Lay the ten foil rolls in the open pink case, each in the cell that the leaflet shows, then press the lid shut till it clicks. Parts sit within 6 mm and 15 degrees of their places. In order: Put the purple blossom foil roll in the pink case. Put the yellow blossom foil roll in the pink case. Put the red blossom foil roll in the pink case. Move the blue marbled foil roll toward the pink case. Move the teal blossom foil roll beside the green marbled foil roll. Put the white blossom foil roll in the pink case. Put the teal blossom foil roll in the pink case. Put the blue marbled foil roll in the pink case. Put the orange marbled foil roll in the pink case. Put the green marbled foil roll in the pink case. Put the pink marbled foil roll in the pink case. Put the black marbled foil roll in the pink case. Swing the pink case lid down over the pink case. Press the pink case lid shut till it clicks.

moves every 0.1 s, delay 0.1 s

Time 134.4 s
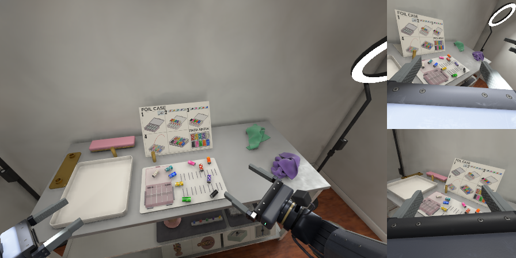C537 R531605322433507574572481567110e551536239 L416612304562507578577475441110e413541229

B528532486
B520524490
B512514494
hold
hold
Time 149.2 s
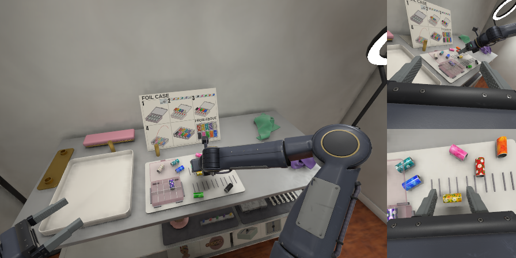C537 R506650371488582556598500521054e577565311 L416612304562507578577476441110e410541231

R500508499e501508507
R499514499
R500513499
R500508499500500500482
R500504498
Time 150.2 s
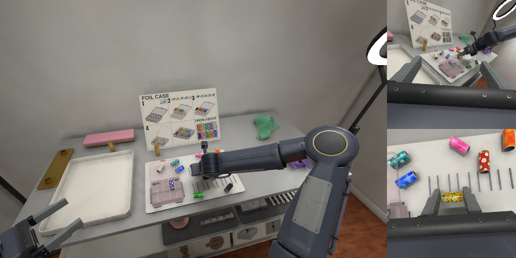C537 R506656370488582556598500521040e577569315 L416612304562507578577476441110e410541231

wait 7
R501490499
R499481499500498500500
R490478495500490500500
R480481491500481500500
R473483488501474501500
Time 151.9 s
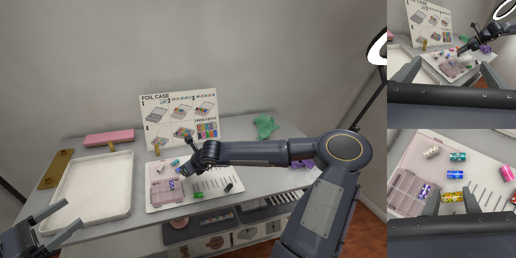C537 R487644362458582538567500574040e581571314 L416612304562507578577475441110e410541231

R469499484501467501500
R468500483501467501500
R468504483500468500500
R469507484500468500500
R474508486500473500500
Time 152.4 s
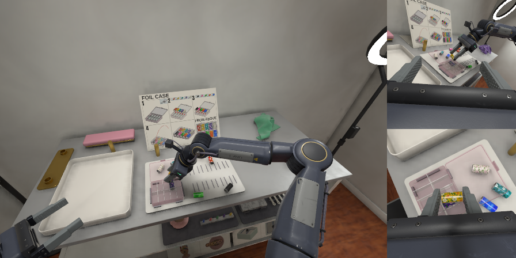C537 R469644354443582506511501599040e577591328 L416611304562507578577476441110e410541231

R481507489500479501500
R490504493501488501500
hold
hold
hold
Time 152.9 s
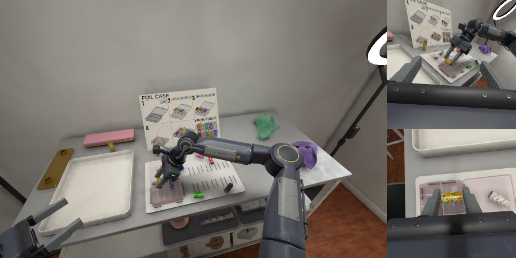C538 R460648349443581487479500598040e569601335 L416612304562507578577476441110e410541231

R501505500
R501511500
R501511500
R500507500500500499510
R500504499500500499508
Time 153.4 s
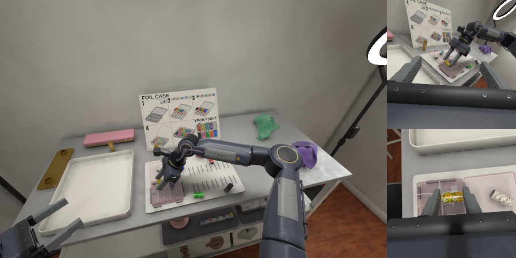C538 R460651350443581488479500598040e569603335 L416612304562507578577476441110e410541231

R500502499
R501501499
hold
hold
hold
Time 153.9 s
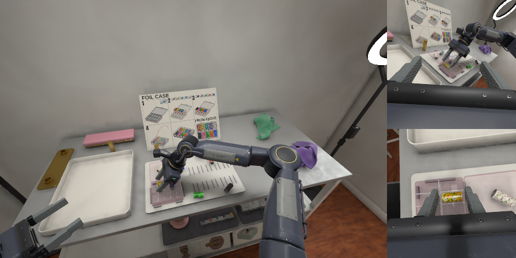C538 R460653350444582488479501598048e569603335 L416612304562507578577476441110e410541231

hold
R515491509500501501500
R531484520500503501506
R543483528500505500500
R547487530500505500500
R550492532500505501500
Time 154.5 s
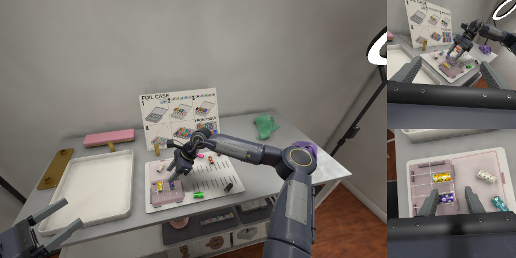C538 R475647359442581491484500599048e577602332 L416612304562507578577476441110e410541231

R549497532500505501500
R550500533500505500500e522510488
R549500532500505500500
R550504533500506500500
R547506531500505500500
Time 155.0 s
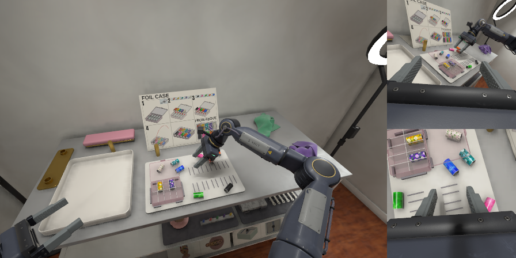C538 R502646377441580496494500600054e591605324 L416611304562507578577476441110e410541231

R541508527500504500500
R531507520500503500500
R518504511500502500500
hold
hold
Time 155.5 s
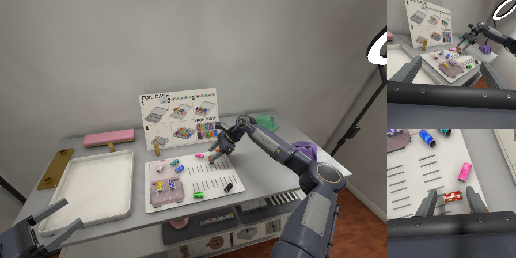C538 R519649388440580499500501600054e594609321 L416611304562507578577476441110e410541231

hold
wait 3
R499499499
hold
hold
hold
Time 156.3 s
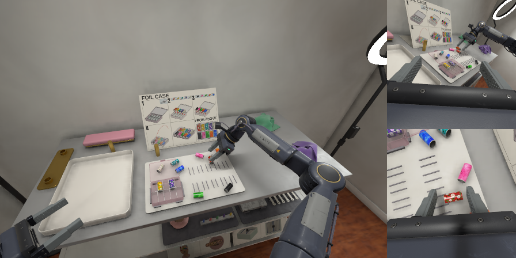C538 R518649387440580499500501600054e594609321 L416611304562507578577476441110e410541231

R499507500500502500500
R498515500500503500500
R499514500
R500508499501500500482
R500503499
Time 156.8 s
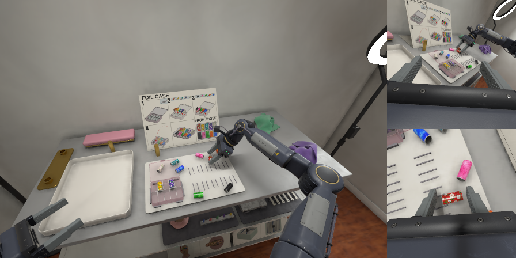C538 R518654388440580501502501600054e595611321 L416611304562507578577476441110e410541231

R500501499500500500500
hold
hold
R500500499
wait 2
R500491499
R497482498
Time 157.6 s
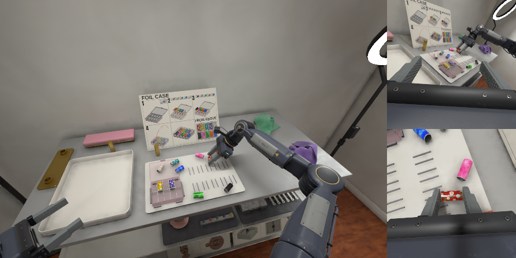C538 R518655388440580501502500600040e595611321 L416612304562507578577476441110e410541231

R484477489500499500500
R468478479500497500500
R455481471500495500500
R448485466500494500500
R446492464500494500500
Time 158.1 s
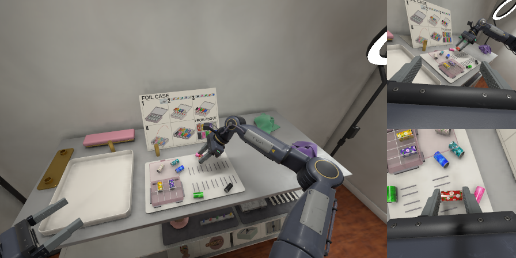C538 R502644378441580498497501600040e592605323 L416611304562507578577476441110e410541231

R446497464500494500500
R447499465500494500500
R446500464500494500500
R446503464500494500500
R448507466500494500500
